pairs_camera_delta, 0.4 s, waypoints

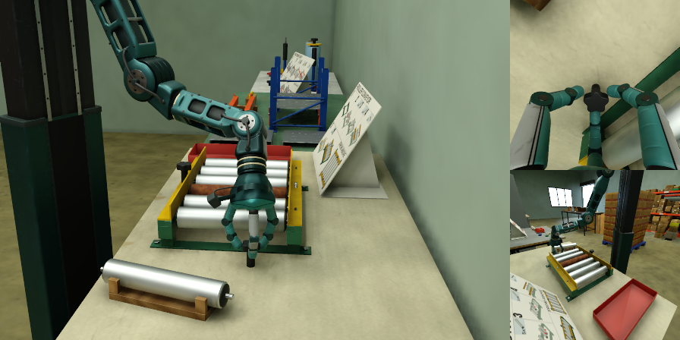R -8 157 1104, -1 95 32, -9 -32 94, 41, tips 0 -29 153, 26 15 152, -23 13 153. Base. Camera 551, 1 -95 -32

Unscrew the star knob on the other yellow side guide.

position x=+0 y=-3 z=-1 grip=+6 thumb thumb_x=+0 thumb_y=-3 thumb_z=+0 index index_x=+1 index_y=+1 index_z=+0 middle middle_x=-4 middle_y=+2 middle_z=+0 | base forward=+0 left=+0 turn_left=+0.0
